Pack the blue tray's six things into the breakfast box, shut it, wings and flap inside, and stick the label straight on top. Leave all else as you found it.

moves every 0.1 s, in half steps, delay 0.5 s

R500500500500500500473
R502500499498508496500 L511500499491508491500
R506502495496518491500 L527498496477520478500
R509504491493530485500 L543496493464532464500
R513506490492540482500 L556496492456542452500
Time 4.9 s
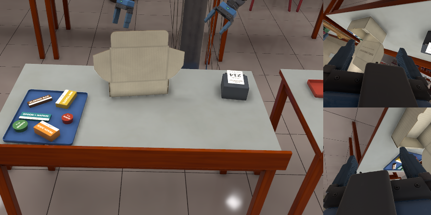C539 R458713672478590463560483422094e521685751 L577710673436563456572530438094e630685776

R515508489491546480500 L562496491451548446500
R516508486490550478500 L564496491452552443500
R516506486489550476500 L564496491455554441500
R514506487489550476500 L563496489459554440500
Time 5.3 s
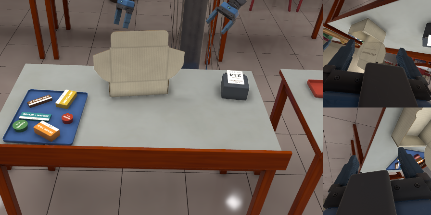C539 R459713671479591463548477415074e520685751 L582709672440566454565507425094e630685776

R516508486491552476500 L564496491462556441500
R516508486491552476500 L567496491465558439500
R516508486492552477500 L567494491469558437500
R516506486492552477500 L567494491472560438500
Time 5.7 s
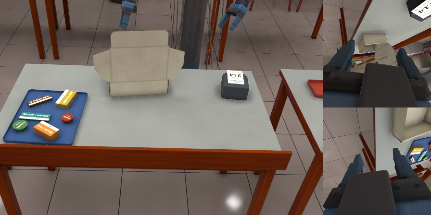C539 R463715668481591464509465407067e520685750 L596709670451572450524457413094e630685776

R514506487492552477500 L567496491476562438500
R514508487492552477500 L567496491479562439500
R516508486492552477500 L567496491483564439500
R516508486494552477500 L567494491487566438500
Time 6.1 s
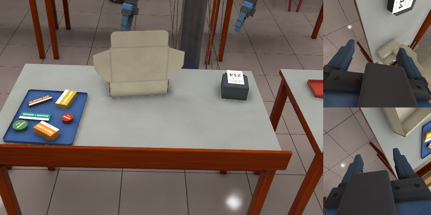C539 R466717665483592465466461415067e520685749 L611708668464578449463438431094e631685774

R516508486494552478500 L569494492490568439500
R516508486494552478500 L569496492495568441500
R514506487494554478500 L567496493497568442500
R514506487494554478500 L567494493500570443500
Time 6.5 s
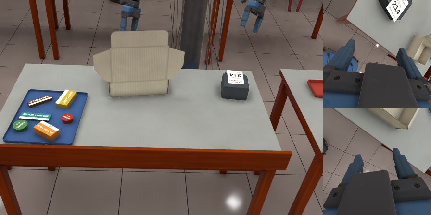C539 R469718662485593465433464435067e520685748 L624707666476582449418455466094e631685772

R515508489494552478500 L569494492505572445500
R515508489494552478500 L570494494511574447500
R514508487496548482500 L566494496515572451500
R512506488495540485500 L564494495517570455500
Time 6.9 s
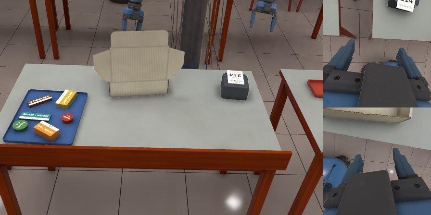C539 R473720659487594467406478474067e519684746 L641706664491588453403503524094e633684764

R509504491497532488500 L553496496515558465500
R507502497498522492500 L537496499511540475500
R504500498499512494500 L520496500507524486500
L506498499
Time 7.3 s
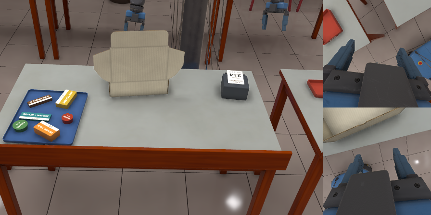C539 R476722656489594468401493513067e519684744 L656704663503592461438532571094e636683756

R498500501500502500500
hold
hold
B500498501
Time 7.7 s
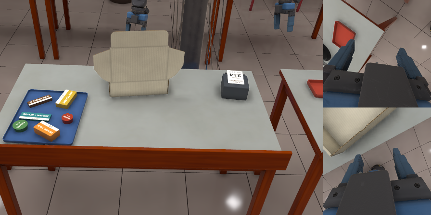C539 R477723655489594469405499531067e519684743 L665704662510594467470534589094e638681752

B501494502
B501489504
B502483506
L496498500 B502477508
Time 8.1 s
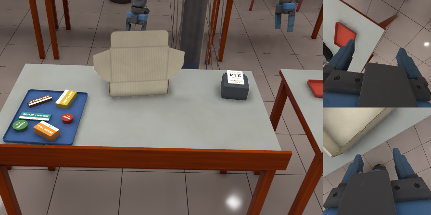C539 R477723655489594469405500532067e518684743 L665704662510594467473534590094e638681751

B503472510
B503468512
B504463513
B504458515
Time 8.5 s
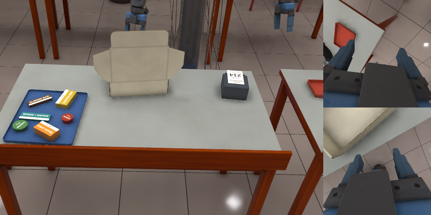C539 R475723652490594469405500531067e515684741 L663704662510594467471534589094e634681750

B505454517
B505451518
B506448519
B506445520
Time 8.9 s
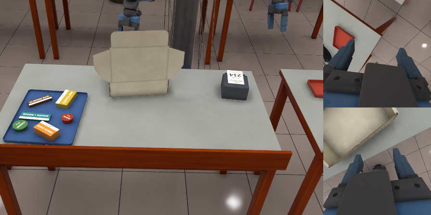C539 R466723645491594468404500528067e503684735 L653704661511594468468534588094e622681748

B507443521
B507440522
B507439522
B507438522
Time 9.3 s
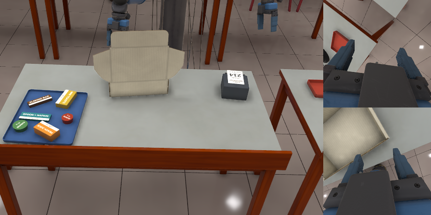C539 R455723634492594468403500523067e490684727 L641704659513594468464534587094e608681746

R500500500 B507437523
B507437523
B507437523
B507439522
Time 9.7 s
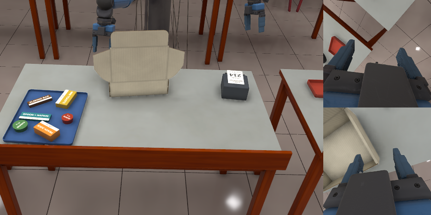C539 R438723616495594467401500515067e464684710 L622704655515594469458534584094e581681738

B506440522
B506442521
B506444520
B506447519
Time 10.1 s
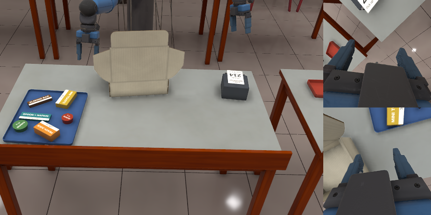C539 R424723598497594467400500508067e442684693 L604704650517594471452534581094e557681729

B505451518
B505454517
B505458515
B504463514
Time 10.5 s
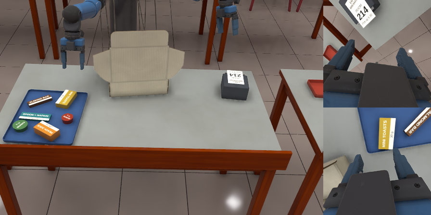C539 R411723580499594467400500502067e424684677 L588703644519594472447534577094e536681720

B503468512
B503472510
B502477508
B501482507
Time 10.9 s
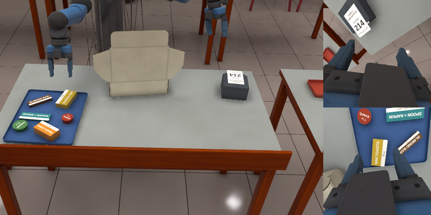C539 R402723565501594467400500497067e410684662 L576703638521594473443534574094e519681712

B501488505
B501493502
hold
hold
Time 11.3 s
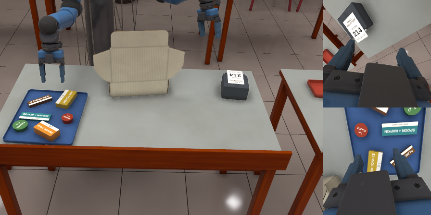C539 R397723556502594467400500493067e402684653 L568704634522594474440534572094e509681706

hold
hold
hold
hold
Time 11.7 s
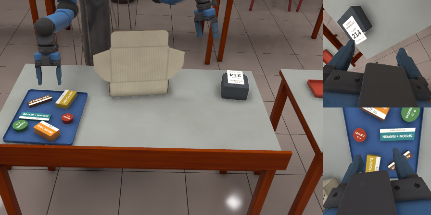C539 R396723553503594467400500492067e399684651 L566704633522594474440534572094e507681705

R500504500 L500502500
R500514500e500516500 L500516500e500516500
R500530500e500534500 L501532502e500534500
R500544500e500542500 L501544502e498542501
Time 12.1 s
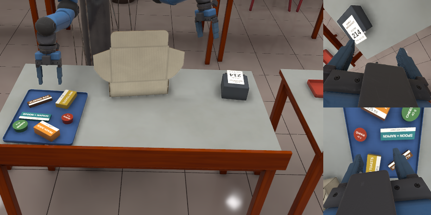C539 R396723553502594467400500492067e400684651 L567704633522594474439534572094e507681705

R500550500e501540502 L500550500e497542503
R500546500e501540502 L499546498e498540501
R500538500e500540500 L498538501e500540500
R500536500e500540500 L500536500e500540500
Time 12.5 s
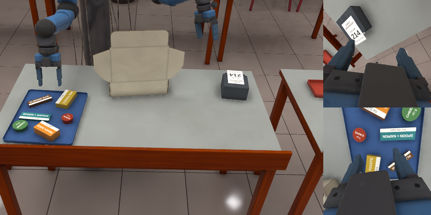C539 R396727553503594467400500492067e399688651 L566708633522594474440534572094e507685705

R500528500e499540498 L500530500e503538497
R500512500e499526498 Le503524497
hold
hold
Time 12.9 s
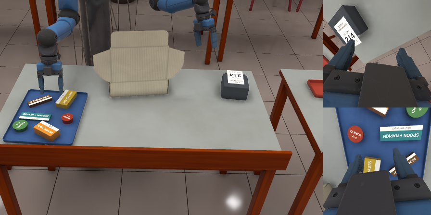C539 R396737553503594467400500492067e399697651 L566718633522594474440534572094e506694705

hold
hold
R521506488500496500493
R544512476500490500500
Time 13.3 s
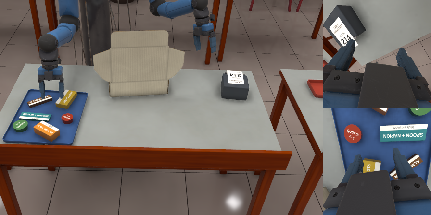C539 R396741553502594467400500492067e399702651 L566722633522594474440534572094e507699705

R556514468500488500500 L500502500
R558514464500488500500
R550510470500490500500
R537506479499492498500
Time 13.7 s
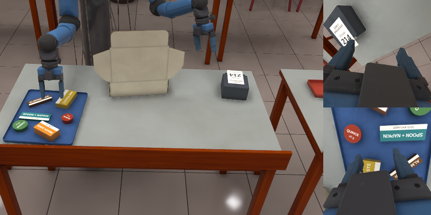C539 R398742552503594467400500491067e400702650 L566721633522594474440534572094e507699705

R517504490
R504500498
hold
hold
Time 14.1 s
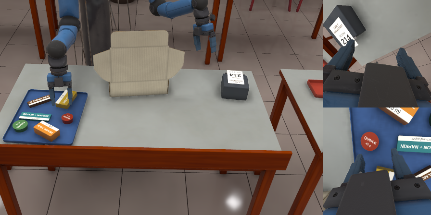C539 R410745545505595468402500483060e402700643 L566722633522594474439534572094e507699705

R500522491
R501542482500500500497
R502552479
R502550479
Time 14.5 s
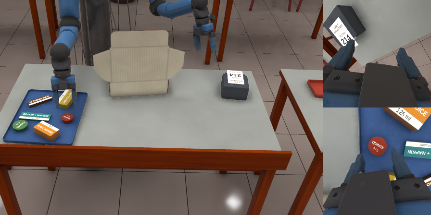C539 R412745544507594468402500481060e402700642 L566722633522594474440534572094e507699705

R502540486
R503526492498500501497
R503510497
R500502500500500500497
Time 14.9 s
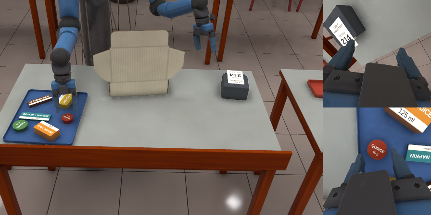C539 R413751541507594468402500481060e402700640 L566722633522594474440534572094e507699705

hold
R500500500500500500497
hold
R500500500500500500497
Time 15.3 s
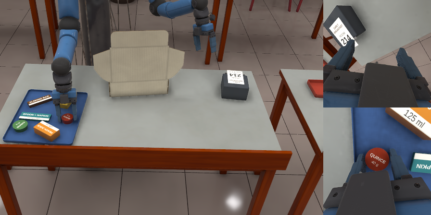C539 R413759538506594467402500481054e403699637 L566722633522594474440534572094e507699705

hold
hold
R500470500
R501438502
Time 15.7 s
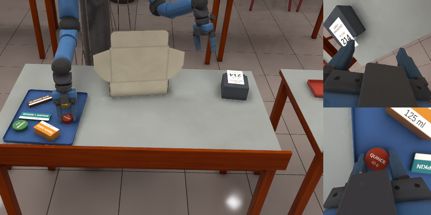C539 R413759538506594468402500481047e403699637 L566722633522594474440534572094e507699705

R502418514
R504414533
R512436565
R518464593500502500500
R520480605
R519486608
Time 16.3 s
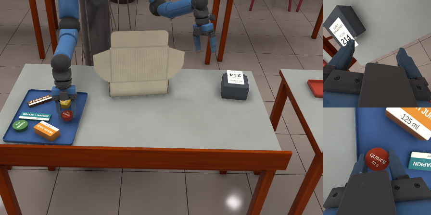C539 R413750539506594467402500481047e403699638 L566722633522594474440534572094e507699705

R519488608
R523488608
R534490603502502499500
R546490596
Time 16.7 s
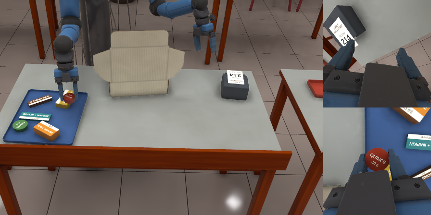C539 R416738554506594467402500482047e402702654 L566722633522594474440534572094e507699705

R566494582
R585498565
R597500544
R605502527502502499500
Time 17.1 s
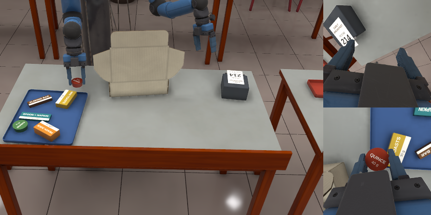C539 R421735578506594467402500482047e398703674 L566722633522594474440534572094e507699705

R609504518
R610504515
R610502515500500500500
R610504515
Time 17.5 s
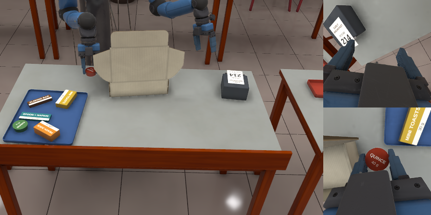C539 R437733594505594467401500483047e392702676 L566722633522594474440534572094e507699705

R605518513
R593536510502500499500
R562566500
R529588491
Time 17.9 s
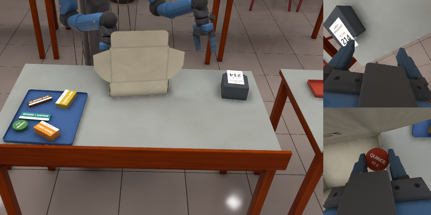C539 R461734598505594467401500484047e400703665 L566722633522594474440534572094e507699705

R508582490
R500564491499500498500
R498546496
R497530499499500498511
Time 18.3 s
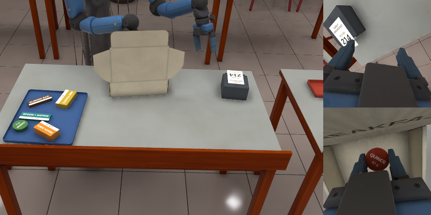C539 R480738601504594467401499485047e411702659 L566722633522594474440534572094e507699705

R498514501
hold
hold
hold
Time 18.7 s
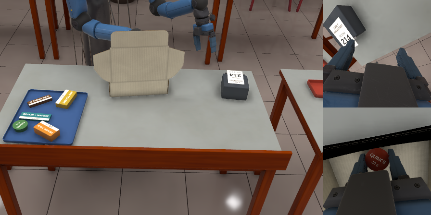C539 R484757599505594467401499485047e412702658 L566722633522594474440534572094e507699705

hold
hold
hold
R499472503
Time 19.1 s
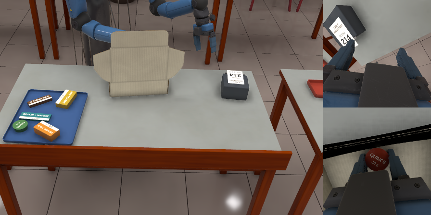C539 R484759599505594467401500485053e412702658 L566722633522594474439534572094e507699705

R499440507
R496416511
R485406511501504502500
R454420510501510502500
R420446508500516500513
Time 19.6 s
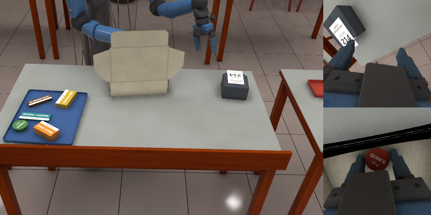C539 R484757599505594467401500485058e412702658 L566722633522594474440534572094e507699705

R399474505500522500500
R389492503501524502500
R386498502499526503500
R387500499498526501500
